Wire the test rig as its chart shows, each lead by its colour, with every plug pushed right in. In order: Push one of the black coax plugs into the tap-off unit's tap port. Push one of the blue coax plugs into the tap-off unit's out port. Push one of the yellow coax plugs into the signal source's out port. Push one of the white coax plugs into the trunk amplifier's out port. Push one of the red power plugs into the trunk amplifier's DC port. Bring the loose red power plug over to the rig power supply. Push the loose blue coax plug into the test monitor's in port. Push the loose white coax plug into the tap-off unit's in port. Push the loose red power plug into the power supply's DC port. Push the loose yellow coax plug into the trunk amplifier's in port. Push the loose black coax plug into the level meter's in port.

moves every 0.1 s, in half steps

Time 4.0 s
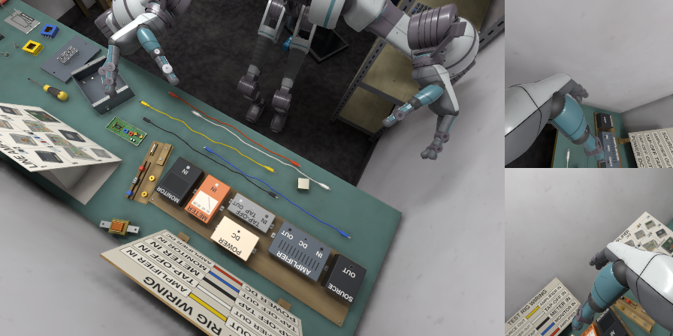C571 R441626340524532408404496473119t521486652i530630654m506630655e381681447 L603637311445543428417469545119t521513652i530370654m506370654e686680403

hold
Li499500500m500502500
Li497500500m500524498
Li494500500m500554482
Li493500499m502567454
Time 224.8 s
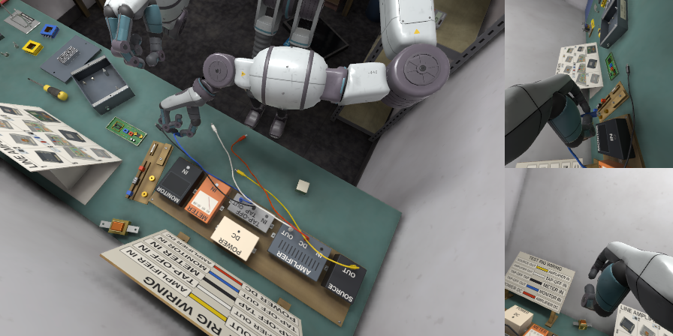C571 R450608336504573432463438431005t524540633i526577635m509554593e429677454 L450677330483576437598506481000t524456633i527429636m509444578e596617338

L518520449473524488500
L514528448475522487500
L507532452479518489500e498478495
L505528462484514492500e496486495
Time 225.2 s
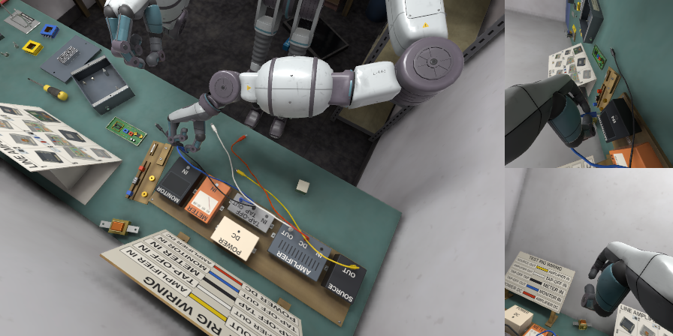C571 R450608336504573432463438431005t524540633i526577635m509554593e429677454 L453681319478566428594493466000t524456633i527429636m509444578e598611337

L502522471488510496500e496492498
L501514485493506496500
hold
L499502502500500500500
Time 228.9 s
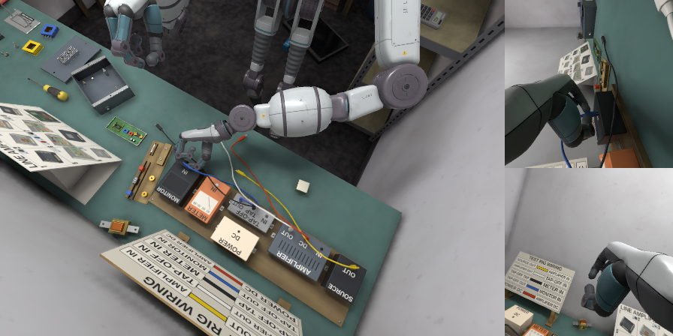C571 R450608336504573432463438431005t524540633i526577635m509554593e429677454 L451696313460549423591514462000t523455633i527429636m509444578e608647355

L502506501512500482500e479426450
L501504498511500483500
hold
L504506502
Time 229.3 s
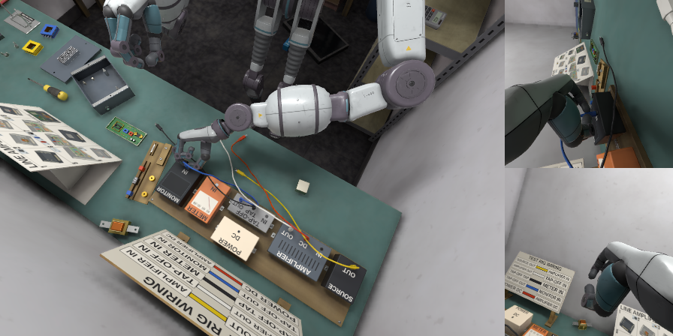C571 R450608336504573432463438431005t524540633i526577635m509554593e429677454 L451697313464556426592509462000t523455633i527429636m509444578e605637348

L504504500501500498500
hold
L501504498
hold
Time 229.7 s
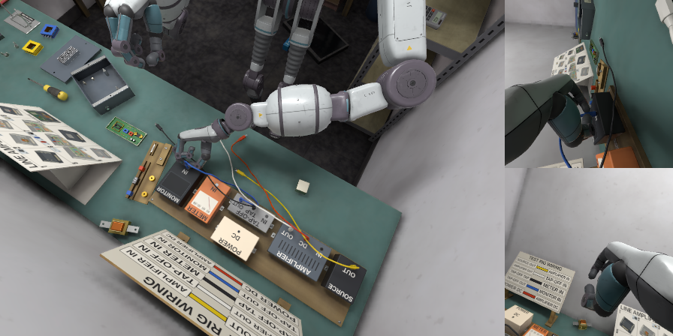C571 R450608336504573432463438431005t524540633i526577635m509554593e429677454 L452697314465557426592508462000t524454633i527429636m509444578e605637348

hold
hold
hold
hold
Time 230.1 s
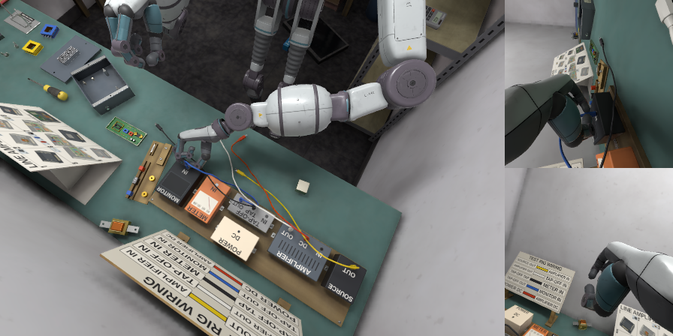C571 R450608336504573432463438431005t524540633i526577635m509554593e429677454 L452697314465557426592508462000t524454633i527429636m509444578e605637348

hold
hold
hold
L501508498t502488494i503515491
L501512498t502487494i503516491
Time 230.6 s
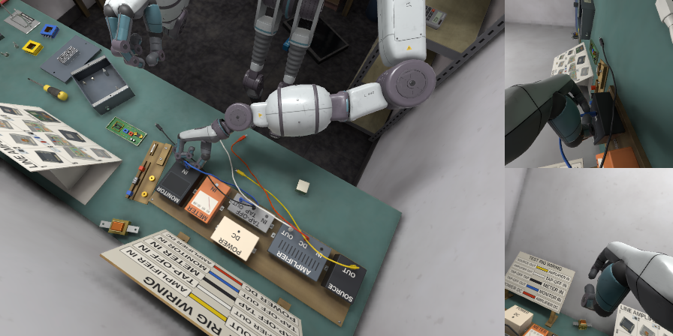C571 R450608336504573432463438431005t524540633i526577635m509554593e429677454 L452697314465557426592508462000t523454633i527429636m509444578e605637348

L503516499
L503520499
L504522497
L504520497
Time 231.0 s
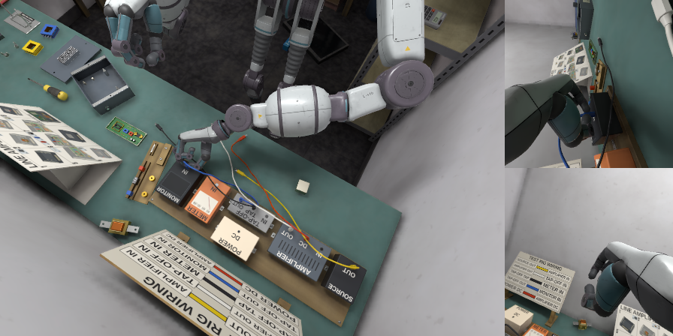C571 R450608336504573432463438431005t524540633i526577635m509554593e429677454 L452699314464557426592509462000t522454632i527429636m509444578e605638349

hold
hold
L503512499
L503508499
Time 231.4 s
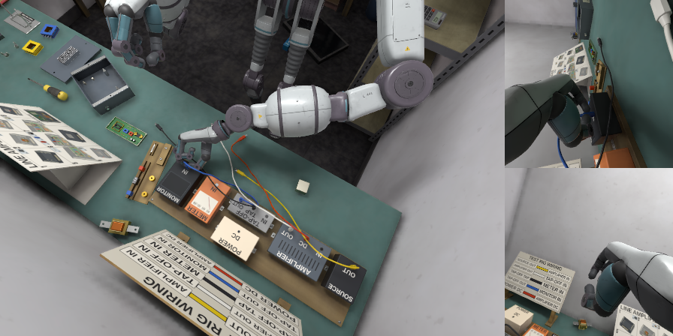C571 R450608336504573432463438431005t524540633i526577635m509554593e429677454 L452699314465557426592509462000t521454632i527428636m509444578e605638349

Lt506487494i504517489
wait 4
Lt503493497i502509495
L503506499t499500500i500501500
Lt500501500i500499500
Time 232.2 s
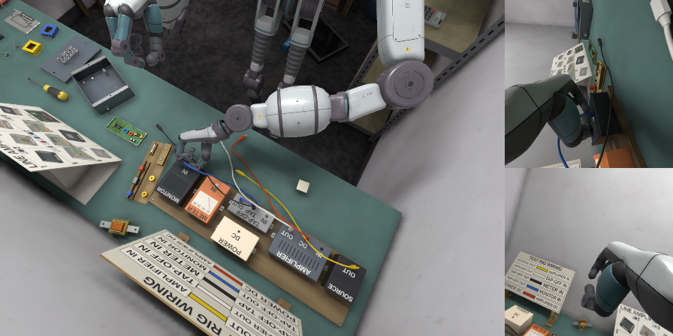C571 R450608336504573432463438431005t524540633i526577635m509554593e429677454 L452699314465557426592508462000t522454632i527428636m509444578e605638349

hold
Lt500502500i500499500
Lt500502500i500499500
Lt500504500i499496500
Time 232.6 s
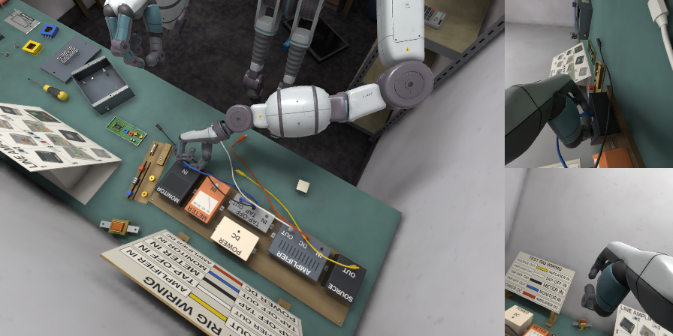C571 R450608336504573432463438431005t524540633i526577635m509554593e429677454 L452699314465557426592508462000t521456632i527426637m509444578e605638349

Li499495499
hold
Lt501501500m500501504
Lt502501501i500501500m500501507
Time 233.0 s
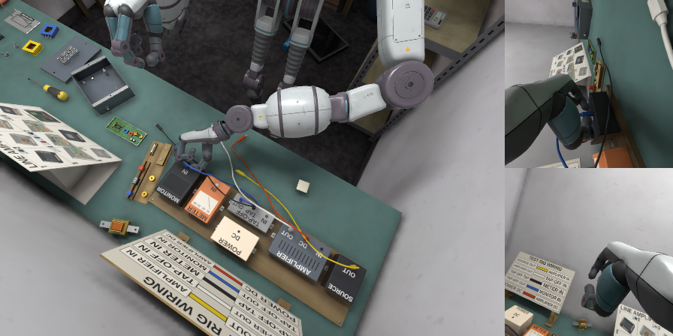C571 R450608336504573432464438431005t524540633i526577635m509554593e429677454 L452699313465557426592508462005t521459632i526422636m509444579e605638349

L499500502m500500507
L502498505m500500508
L506494510t501500500m500500507
L510490519m500501506
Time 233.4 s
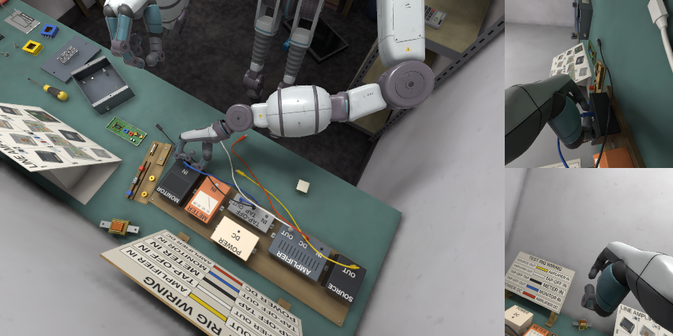C571 R450608336504573432463438431005t524540633i526577635m509554593e429677454 L453699314465557426592508462005t523460633i526423636m509445589e606638349

L515484531m500500502
L519476542503498499500m500500502e523490499
L523468546504498500500m500500501e526484498
L523464546509496500500e525482495
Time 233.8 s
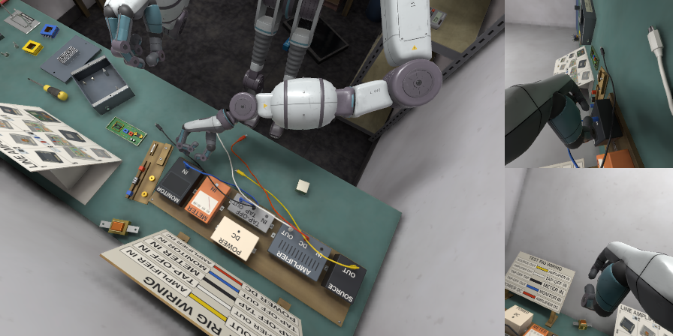C571 R450608336504573432464438431005t524540633i526577635m509554593e429677454 L456694322465558426593509463005t524460633i526423636m509445592e610637349

L521468541515494501500
L518472530522492501500
L515476519530488500500
L513482514532486499500
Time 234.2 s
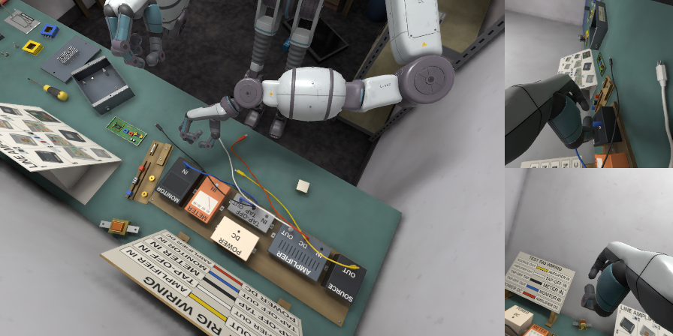C571 R450608336504573432464438431005t524540633i526577635m509554593e429677454 L460688329469568433594514470005t524460633i526423636m509445593e614633348

L510488515534486500500
L511488513536486501500
L512486511536486501500
L513486509536486501500
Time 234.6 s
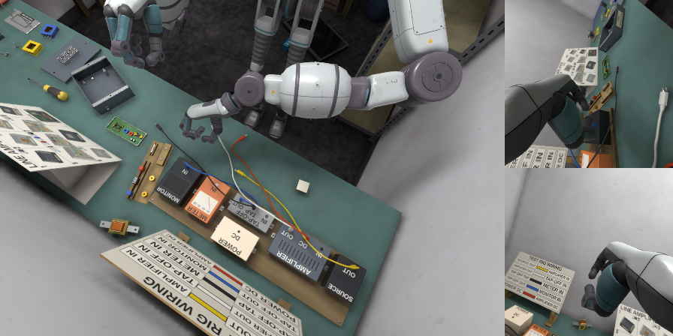C571 R450608336504573432463438431005t524540633i526577635m509554593e429677454 L463686332475582449597520484005t524460633i526423636m509445593e615629347

L512488511536486501500
L512488511536486501500e507480495
L512488511536486501500e507480495
L513488509536486501500e509482496
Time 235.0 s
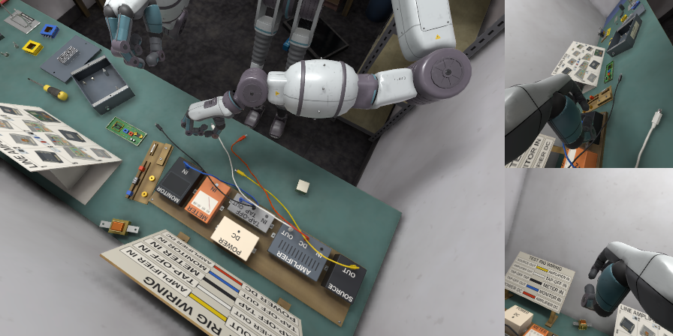C571 R450608336504573432464438431005t524540633i526577635m509554593e429677454 L466684335478592468597523499005t524460633i526423636m509445593e617626346

L515492510536484501500e511488497
L513494509536484501500e512490499
L512500511536486501500
L514512512536486501500
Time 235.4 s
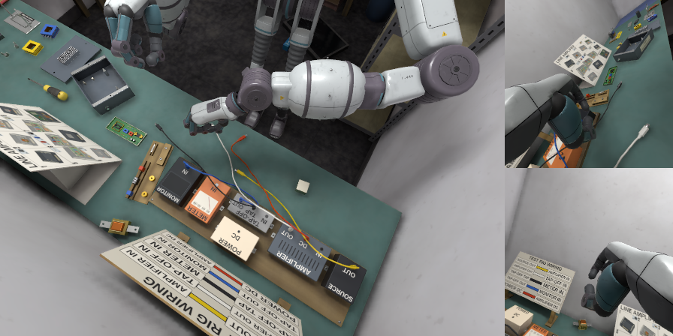C571 R450608336504573432464438431005t524540633i526577635m509554593e429677454 L468683338479597490596522516005t524460633i526423636m509445593e619624346

L517528511536486501500
L517538511536486501500
L517544511536486501500
L518550514536486501500
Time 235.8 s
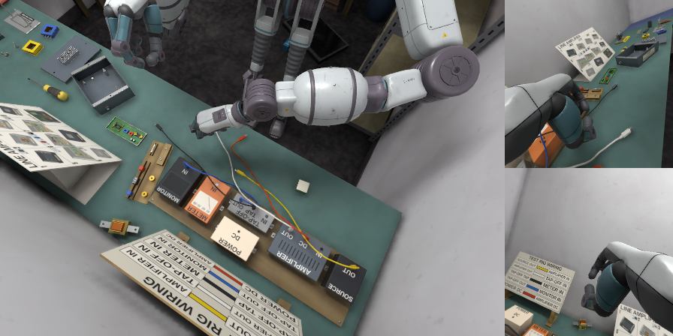C571 R450608336504573432463438431005t524540633i526577635m509554593e429677454 L472690342479597513594517530005t524460633i526423636m509445593e622626348

L518554514536486501500
L518554514535486503500
L518554514533484502500e511520513
L518550512531486501500e510518512
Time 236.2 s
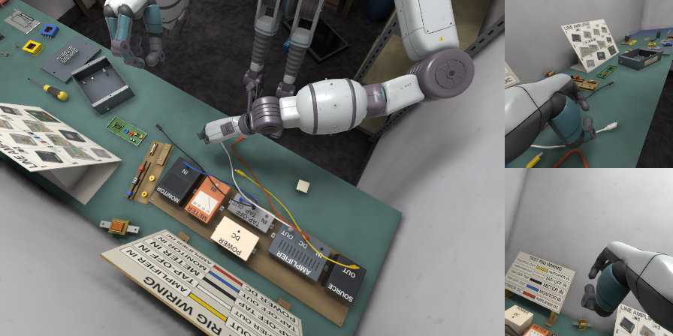C571 R450608336504573432463438431005t524540633i526577635m509554593e429677454 L475700346475591534590509543005t524460633i526423636m509445593e624631351

L516544513530488500500e508518511
L513536509524490502500
L508526506518494500500
L505514503509496500500
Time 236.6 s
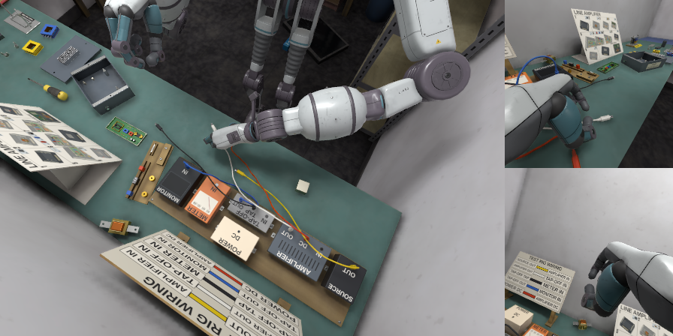C571 R450608336504573432463438431005t524540633i526577635m509554593e429677454 L478708349472584547587501550005t524460633i526423636m509445593e626635353

hold
hold
hold
L494506508
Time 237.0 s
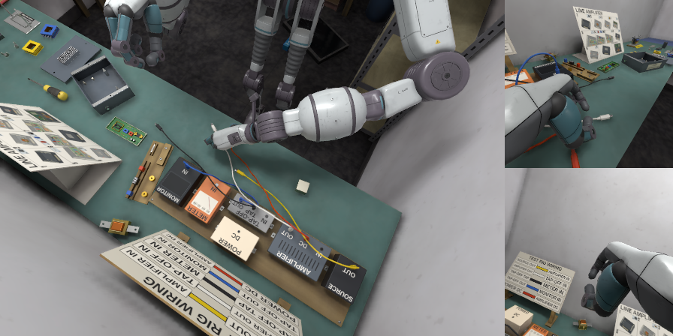C571 R450608336504573432463438431005t524540633i526577635m509554593e429677454 L478708349472583548586500551005t524460633i526423636m509445593e626635353

L486512518500502500500
L477522531500504500500
L471528537500506500500
L474534536
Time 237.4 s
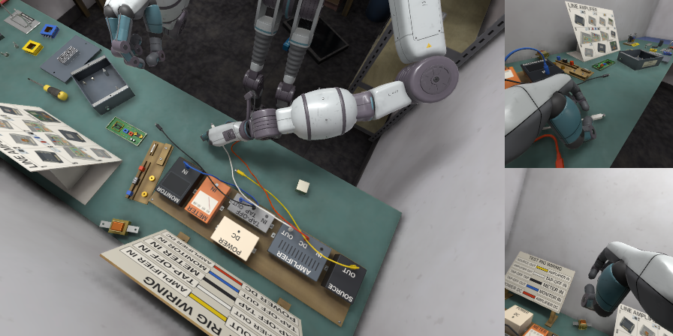C571 R450608336504573432463438431005t524540633i526577635m509554593e429677454 L473713355473583549588500548005t524460633i526423636m509445593e622638353

L481532526
L490524515
L496516507500500500500
L499510502
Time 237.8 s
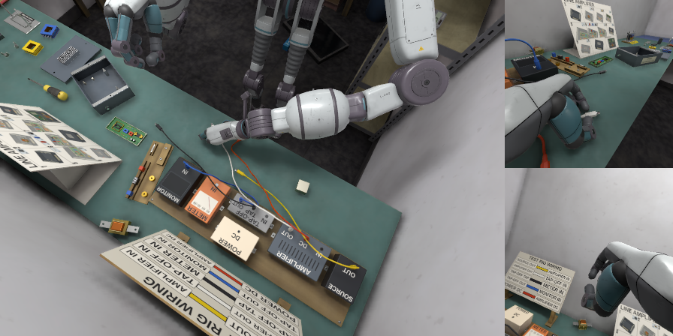C571 R450608336504573432464438431005t524540633i526577635m509554593e429677454 L471717358473583549588500548005t524459633i526423636m509445593e619642355

hold
Lt500501501
hold
Li500501499
Lt500498501i501504500
Lt500496501i501505500
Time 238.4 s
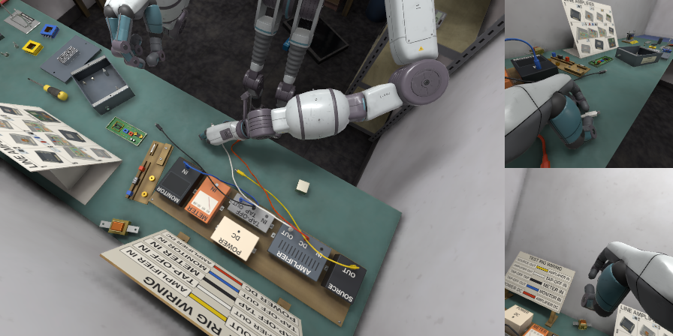C571 R450608336504573432463438431005t524540633i526577635m509554593e429677454 L471717358473583549588500548004t525459633i526424635m509445593e619642355

Li500505500
Lt499496500i500505500
Lt499501499i500502499
Lt499497498i501504497m500500498
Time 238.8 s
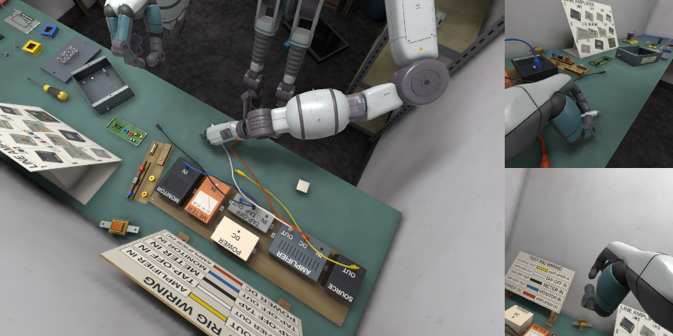C571 R450608336504573432463438431005t524540633i526577635m509554593e429677454 L471717358473583549588500548000t525457633i527428636m509445593e619642355

Lt500494497i502507496m500501496
L500502500t500492497i501507496
Lt500492497i501507497m500500496
Li501507497m500500496
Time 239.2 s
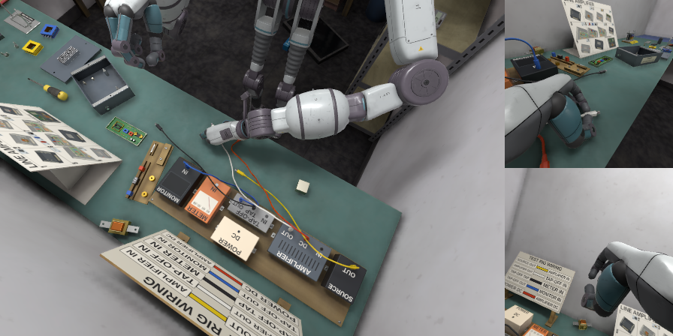C571 R450608336504573432463438431005t524540633i526577635m509554593e429677454 L471717358473583549588500548000t525456632i527430634m509446588e619642355

Lt500492497m500500496
Lm500500496
Lm500500496
Lt500490496i501509496m500500496
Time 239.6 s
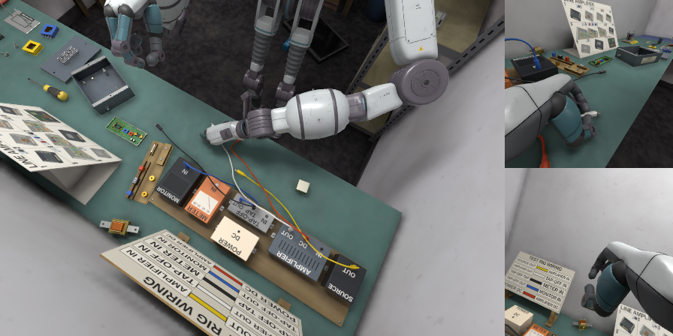C571 R450608336504573432463438431005t524540633i526577635m509554593e429677454 L471717358473583549588500548000t525456633i527430635m509446583e619642355

L500496500498502499500t501489495i502510495m500500496
L500486500496504500500t501488495m500499497
L502470496491506500500t501489495i502510495e506478489
L506458494487508502500t500493497i501507497m500498499e509470487
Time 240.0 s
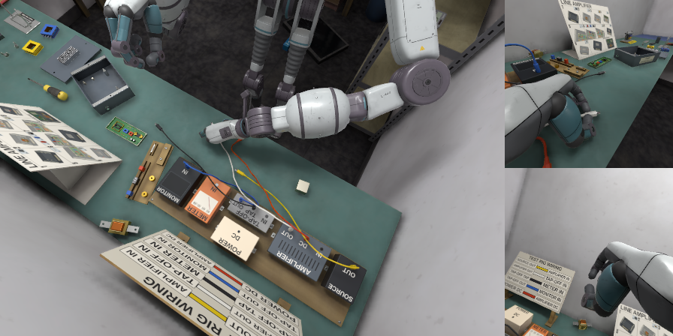C571 R450608336504573432463438431005t524540633i526577635m509554593e429677454 L471715358475584547589501546000t525456633i528430635m509445579e619640354

L513446484481514501500t500495498i500505498
L518442478477518501500
L522438467472520501500t500494497i501506497
L527442462470520502500t500495498
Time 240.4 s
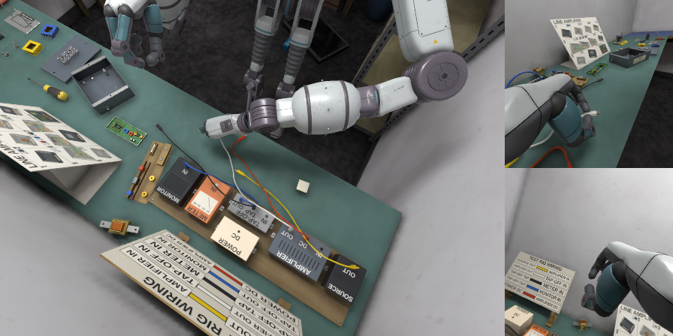C571 R450608336504573432463438431005t524540633i526577635m509554593e429677454 L475703353478591536593509535000t525456633i527430636m509444578e623632351

L529442459468522501500
L531444460468522501500i501505498
L531444458470522502500t501494497i501506497e528448490
L532450456470522502500i501505498e529450493
